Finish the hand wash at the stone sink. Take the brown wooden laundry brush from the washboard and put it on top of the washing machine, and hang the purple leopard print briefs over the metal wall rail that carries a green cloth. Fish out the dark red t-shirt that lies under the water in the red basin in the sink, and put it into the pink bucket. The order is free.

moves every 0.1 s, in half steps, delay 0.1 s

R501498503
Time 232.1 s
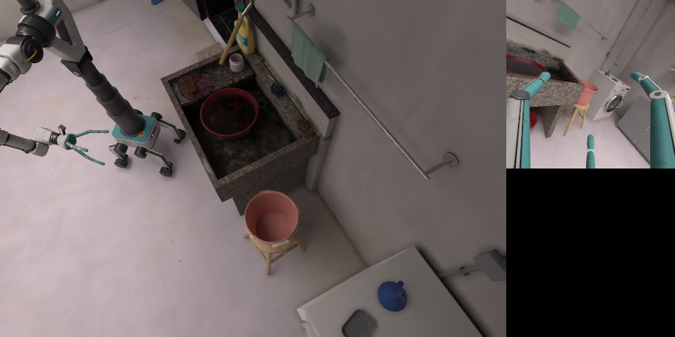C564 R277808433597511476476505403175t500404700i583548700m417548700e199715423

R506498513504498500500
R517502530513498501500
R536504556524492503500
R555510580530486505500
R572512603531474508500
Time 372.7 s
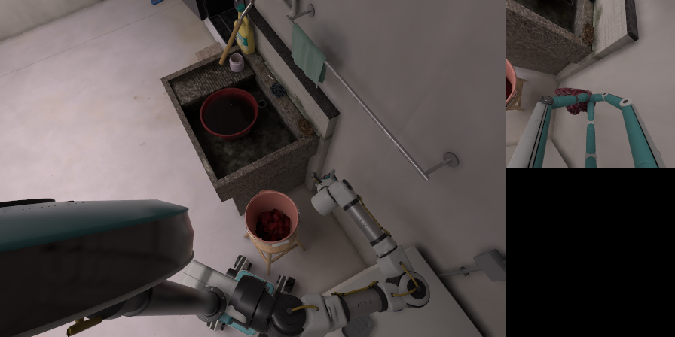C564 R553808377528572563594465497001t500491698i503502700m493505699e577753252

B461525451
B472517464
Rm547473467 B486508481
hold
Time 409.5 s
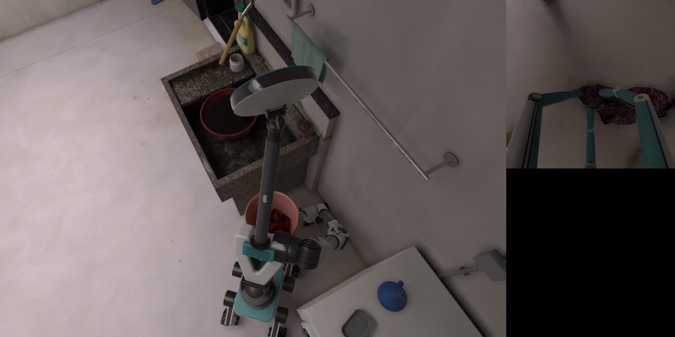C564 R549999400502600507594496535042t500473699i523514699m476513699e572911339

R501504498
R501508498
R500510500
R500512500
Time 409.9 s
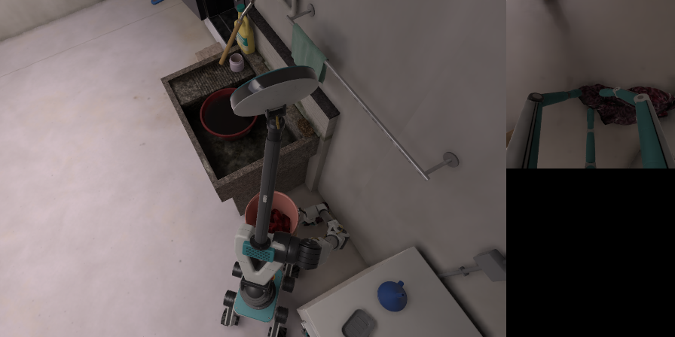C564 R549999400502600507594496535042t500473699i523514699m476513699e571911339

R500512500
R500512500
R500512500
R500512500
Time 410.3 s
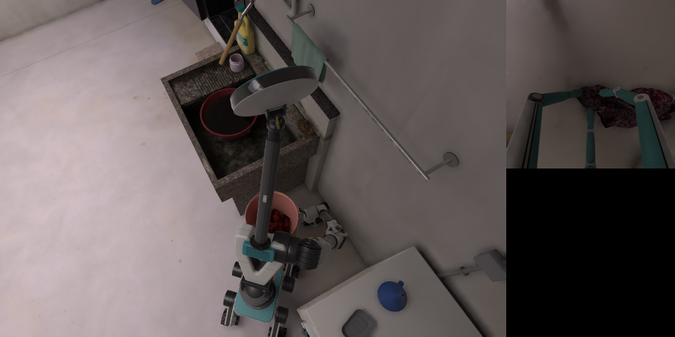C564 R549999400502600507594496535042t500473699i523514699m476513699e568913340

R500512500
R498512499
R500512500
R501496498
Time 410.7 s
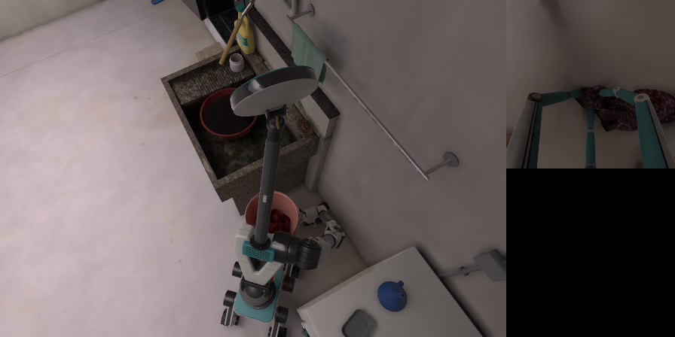C564 R549999400502600507594496535041t500473699i523514699m477514699e566913341

Rt500499501m500500501
hold
Rt500499501
hold
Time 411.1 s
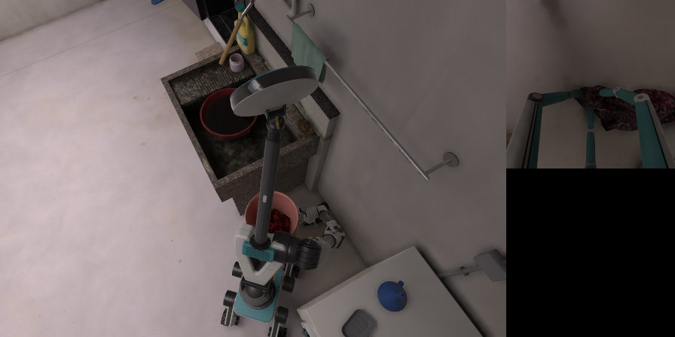C564 R549999400502600507594496535042t500473699i523514699m477514700e567913340

hold
Rt500504500i496498500m504497500
R498504499t500505500m505497500
Rt500505500i496498500m505497500
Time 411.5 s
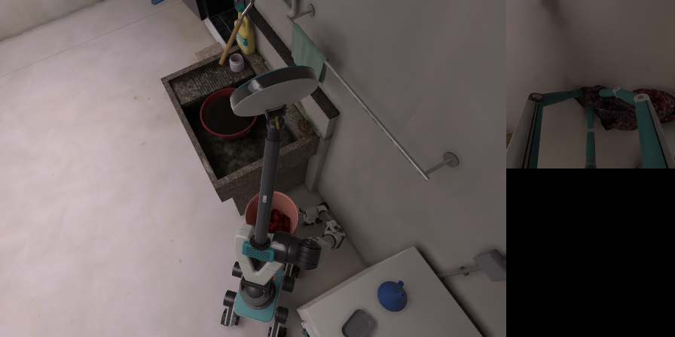C564 R549999400502600507594496535037t500474700i521512699m479512700e567913340

Rt500501500i496498500m505497500
Ri496498500m505497500
R501502498i496497500m505497500
Ri496497500m505497500
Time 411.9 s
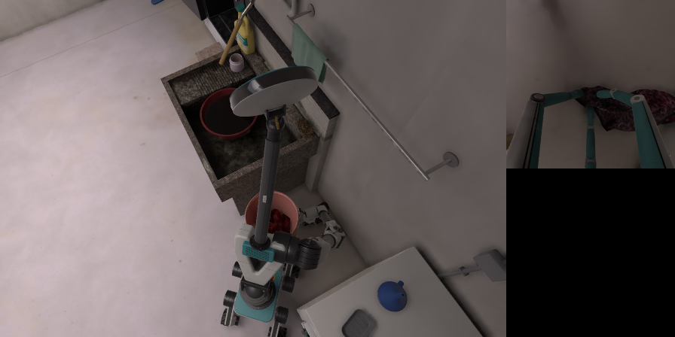C564 R549999400502600507594496535029t500475699i517510699m484509700e567913341

Ri496497500m505497500
Ri496498500m505497500
Ri496498500m505497500
Ri496498500m505497500
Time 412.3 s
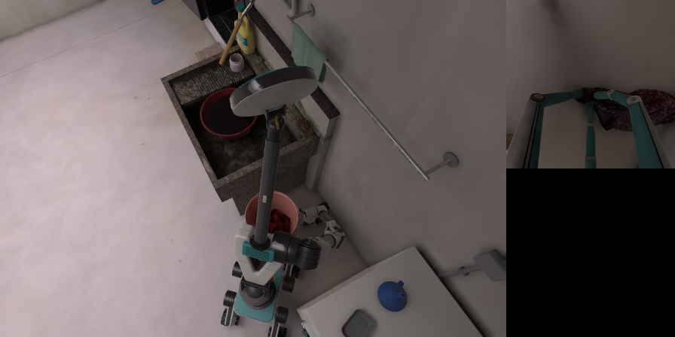C564 R549999400502600507594496535022t500475699i512507700m489507700e567913340

Ri495498500m505497500
Ri495497500m505497499
R501502498i495497500m506497499
Ri495497499m505497499
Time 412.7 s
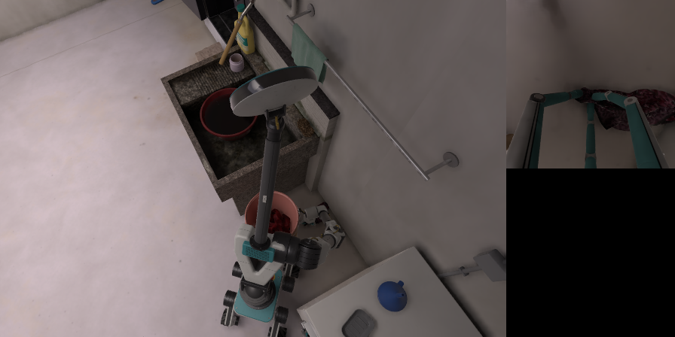C564 R549999400502600507594496535015t500475699i508505700m493504700e567913340

Ri498499499m505497499
Rm506497499
hold
Rt500505499i492496497m508496497
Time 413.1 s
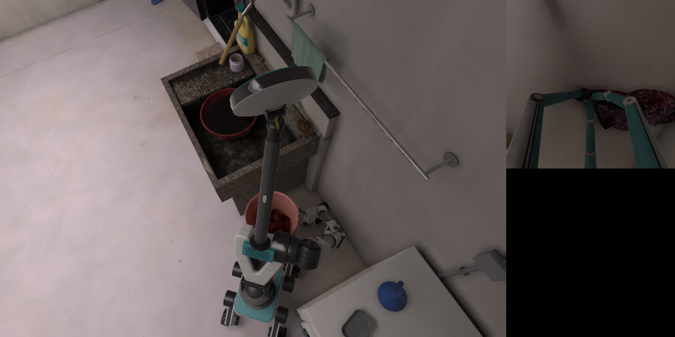C564 R549999400502600507594496535015t500475699i509504700m494503700e567913340

Rt500521493i473486487m526485486
Rt500535486i457477473m542476472
R497498498500500500500t500534485i450475467m549474466
Rt500529487
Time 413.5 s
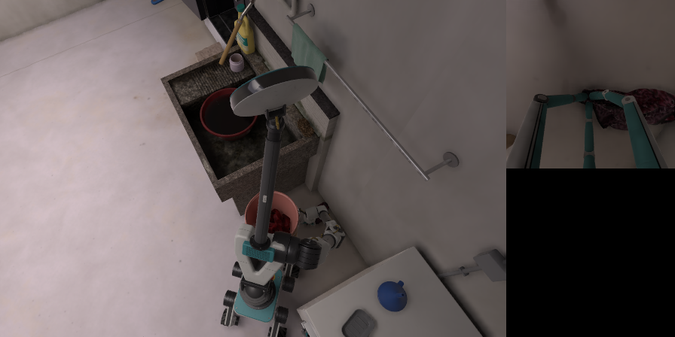C564 R550999400502600507594495535003t500488695i507499698m495498699e567913341

hold
hold
hold
R498480499
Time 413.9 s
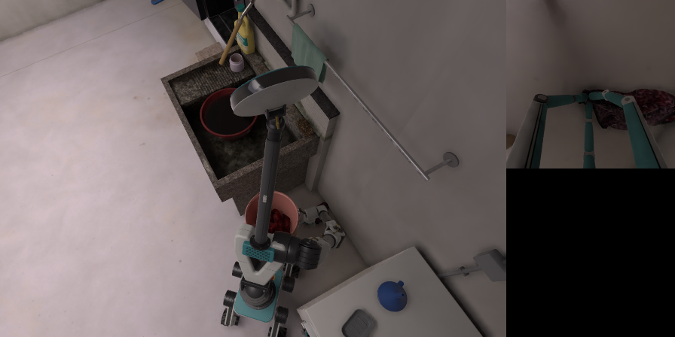C564 R549999400502600507594496535003t500488695i507499698m495498699e567913340

R498462499
R501440503503500499500
R504428505
R507418512507500500500
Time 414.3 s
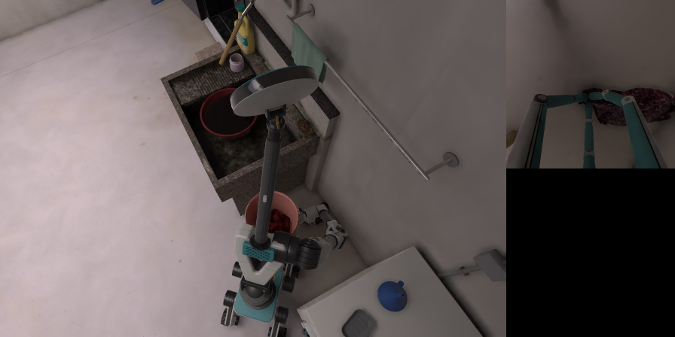C564 R549999400502600507594495535003t500488695i507499698m495498699e574910338

R509410520511498498500
R511402528515498498500
R512400534521498497500
R515398536521498497500
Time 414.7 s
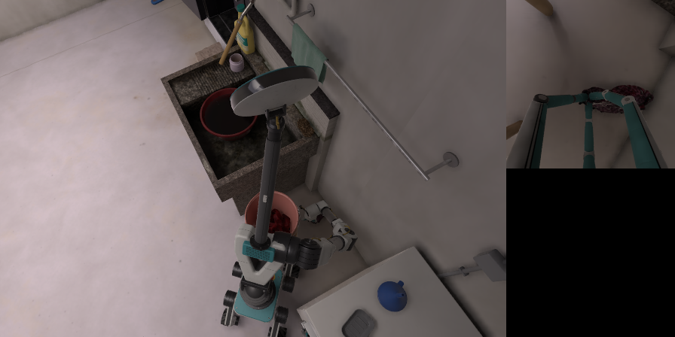C564 R551999404503599514593492535003t500488695i507499698m495498699e584903334

R514400537524498496500
R516400539524498496500
R515404536522498495500
R513414532519498496500
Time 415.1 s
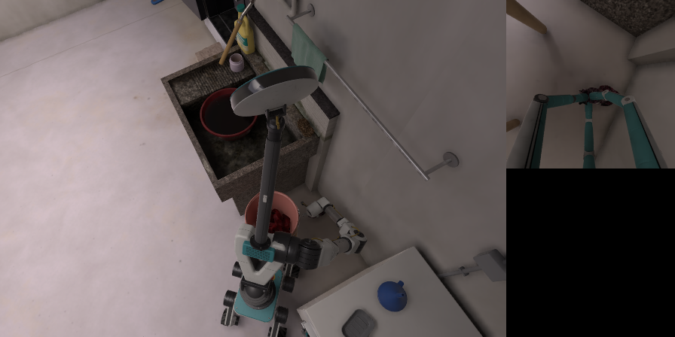C564 R554999411505596527593486535003t500488695i507499698m495498699e593897330

R509428527515498498500
R506454516
hold
R501490503503500499500
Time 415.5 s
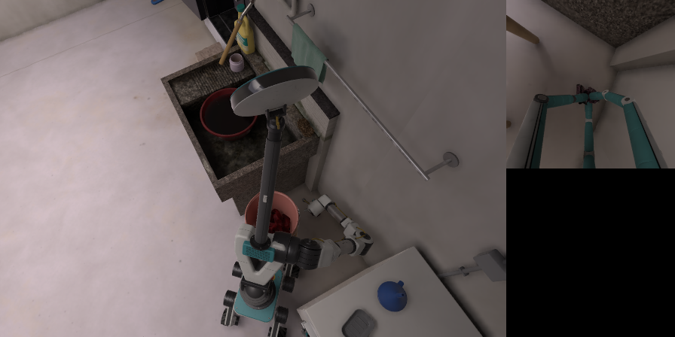C564 R555999416506594535592482534003t500488695i507499698m495498699e596893328

hold
hold
hold
hold
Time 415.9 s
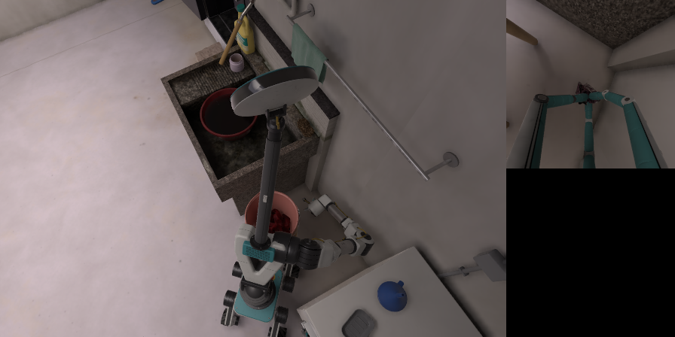C564 R556999416506593535592481534003t500488695i507499698m495498699e596893327

hold
hold
R498494499
R500488500e496496500
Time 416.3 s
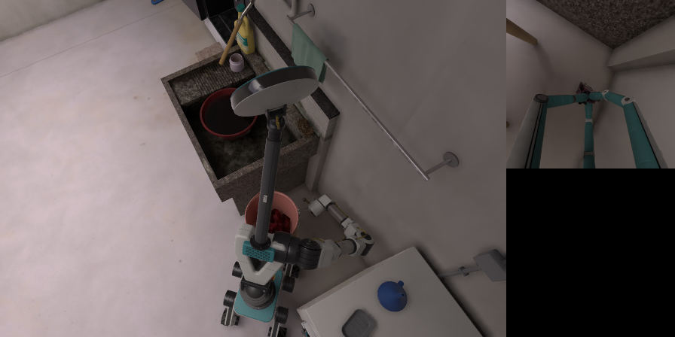C564 R556999416506593535592481534003t500488695i507499698m495498699e596893327

R501480503e494490498
R501470503501500498500e490480496
R501462503e489470495
R499452502e487460494
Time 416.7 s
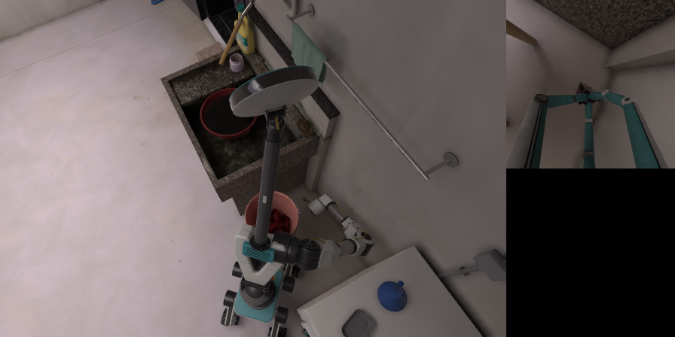C564 R556999417506593536592481534003t500488695i507499698m495498699e595890327

R501444503e485452493
R499436502e485446493
R500432500501500498500e487442491
R498430499e487440491
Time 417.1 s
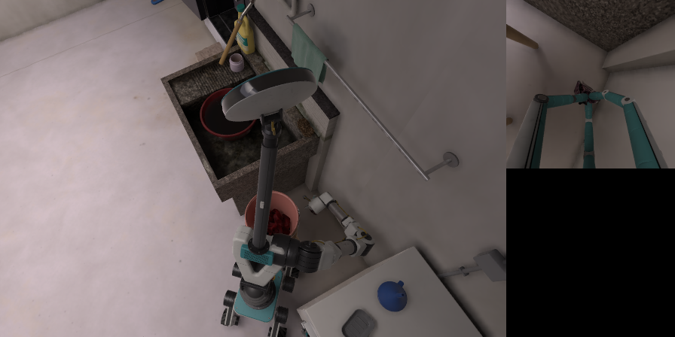C564 R556996417506593536592481534003t500488695i507499698m495498699e594882325

R497432501e485440493
R499438502e484442495
R498442499e483444494
R500444500e483442494
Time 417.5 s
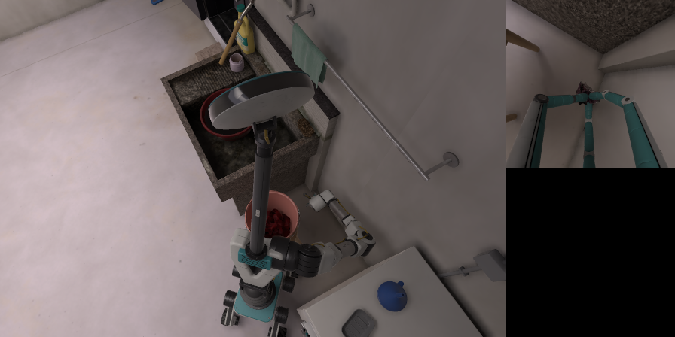C564 R556985418507593537592480534003t500488695i507499698m495498699e591872324

R500442500502500501500e483442494
R498444499e482442495
R497442498e483442494
R499444497e482444495
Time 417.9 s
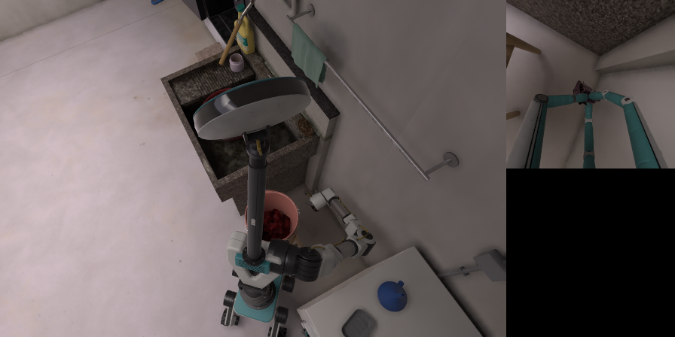C564 R556977418506593537592480534003t500488695i507499698m495498699e589862323

R498444499e482444495
R499444497e482444495
R497442498e481444497
R498442499e481442497
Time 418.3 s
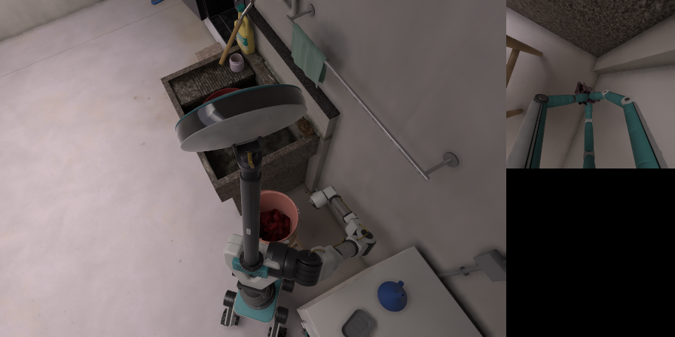C564 R556968418506593537592480534003t500488695i507499698m495498699e586853322

R498444499e481444497
R499446497e481446497
R499446497e481446497
R498442496e481444497
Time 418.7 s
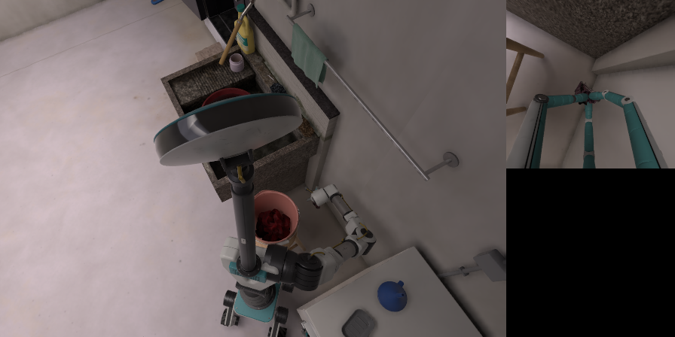C564 R556959417506593537592480534003t500488695i507499698m495498699e583843321

R499442497e481442497
R498440496498500499500e481442497
R499442497e482442498
R497444498e482444498
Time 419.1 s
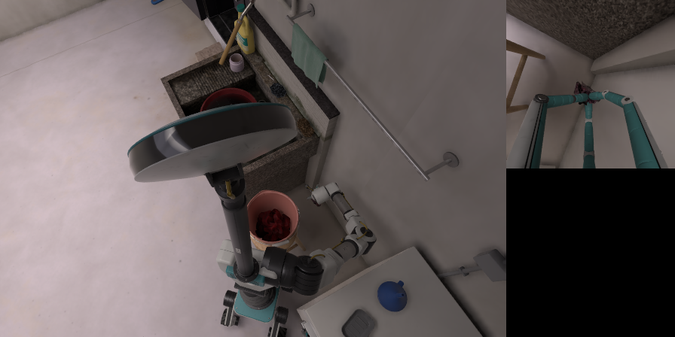C564 R556950417506593537592480534003t500488695i507499698m495498699e581834320

R498446499e482446498
R497444498e483446496
R497444498e483446496
R498444496e485444498
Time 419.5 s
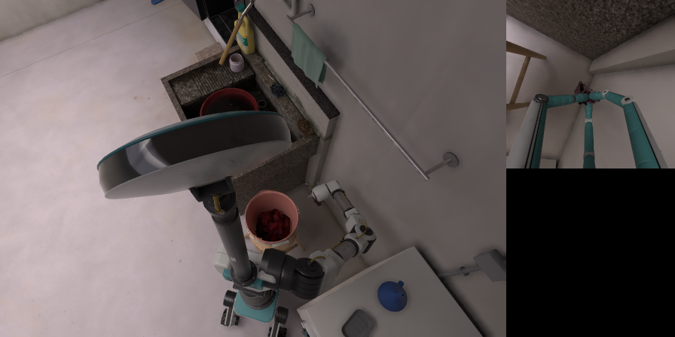C564 R556942417507593536592480534003t500488695i507499698m495498699e578825320

R499444497e485444498
R499442497e487444499
R498444496499500502500e487444499
R498446496e487446499
